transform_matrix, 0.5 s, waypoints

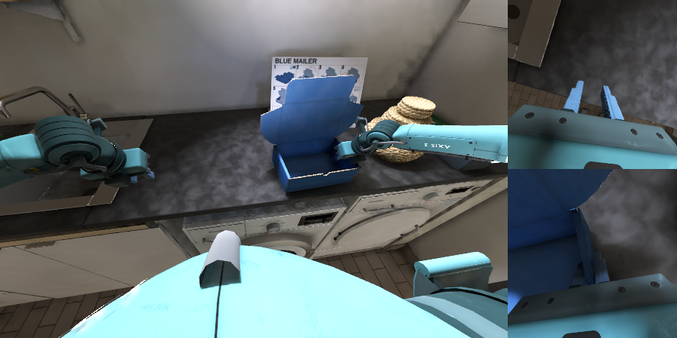R 534 -398 26, 49 4 -87, 6 -100 -2, 9. L 444 249 124, 43 4 -90, 10 -99 1, 33. Base. Head -8 47. Camera 108 -11 476, 67 -9 -73, -14 -99 0
right matrix: 0.869 0.059 0.492 0.534 0.043 -0.998 0.043 -0.398 0.493 -0.016 -0.870 0.026; gripper: 0.009
left matrix: 0.899 0.100 0.427 0.444 0.094 -0.995 0.035 0.249 0.428 0.008 -0.904 0.124; gripper: 0.033
base: 0.000 0.000 0.000
head: -0.139 0.822

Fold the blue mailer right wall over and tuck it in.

right matrix: 0.864 0.053 0.500 0.536 0.039 -0.999 0.038 -0.416 0.502 -0.013 -0.865 0.022; gripper: 0.028
left matrix: 0.899 0.100 0.427 0.444 0.094 -0.995 0.036 0.249 0.428 0.008 -0.904 0.124
head: -0.142 0.819
